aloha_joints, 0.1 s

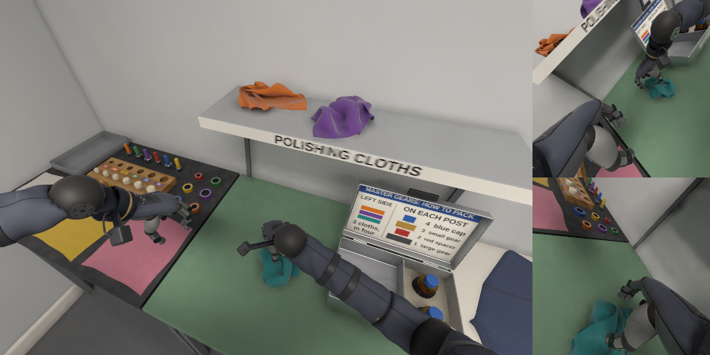R joints 27 16 -53 100 7 -76 44, 507 -15 81, 0 0 -100, 98 22 0, 65, tips 15 7 124, 24 86 125, 6 86 125, -10 40 66, -21 39 59. L joints 80 73 -92 124 76 -45 9, 455 224 242, 0 -1 -100, -71 70 -1, 46, tips 15 -16 124, 23 -77 126, 6 -78 125, -10 -40 66, -22 -40 59. Torso joints 803. Head 0 43. Camera 133 0 720, 73 0 -68, 0 -100 0
[1.391, 1.276, -1.600, 2.157, 1.320, -0.787, 0.160, 0.48, 0.015, -0.016, 0.124, 0.023, -0.077, 0.126, 0.006, -0.078, 0.125, -0.010, -0.040, 0.066, -0.022, -0.040, 0.059, 0.473, 0.278, -0.927, 1.745, 0.115, -1.320, 0.761, 0.67, 0.015, 0.007, 0.124, 0.024, 0.086, 0.125, 0.006, 0.086, 0.125, -0.010, 0.040, 0.066, -0.021, 0.039, 0.059, 0.803, 0.000, 0.750]

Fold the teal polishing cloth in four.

[1.391, 1.276, -1.600, 2.157, 1.320, -0.786, 0.160, 0.48, 0.015, -0.016, 0.124, 0.023, -0.077, 0.125, 0.006, -0.077, 0.125, -0.010, -0.040, 0.065, -0.021, -0.039, 0.059, 0.453, 0.275, -0.934, 1.705, 0.094, -1.267, 0.767, 0.68, 0.015, 0.006, 0.124, 0.024, 0.086, 0.125, 0.006, 0.087, 0.125, -0.010, 0.041, 0.066, -0.021, 0.039, 0.059, 0.803, 0.000, 0.750]
